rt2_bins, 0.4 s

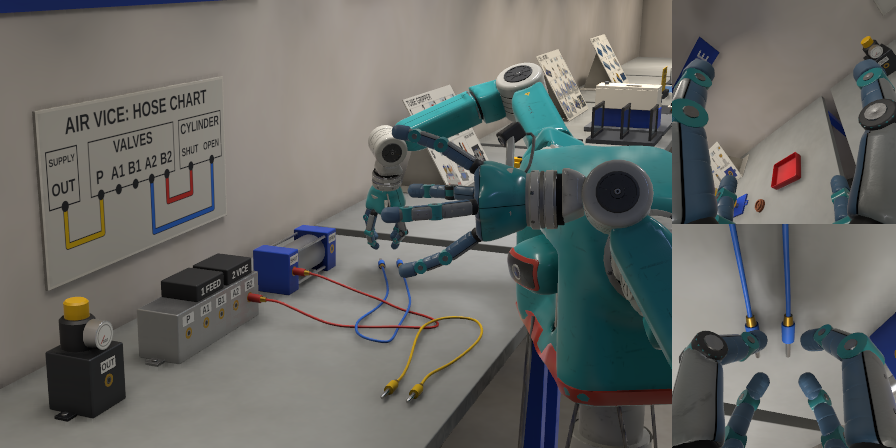R 320 -620 67, 0 -24 -97, 71 -68 17, 40, tips 0 -27 123, 27 0 123, 0 27 123, -27 0 123. L 355 420 385, 97 -25 -7, -25 -97 -4, 126, tips 0 73 123, 73 0 123, 0 -73 123, -73 0 123. Base. Camera 434 1466 623, -1 -97 -24, -100 1 0

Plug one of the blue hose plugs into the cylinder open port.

0 131 128 93 126 130 130 174 128 128 128 128 128 128 128 128 128 128 128 128 128 128 128 128 128 128 0 128 128 128 128 128 128 128 128 128 128 128 128 128 128 128
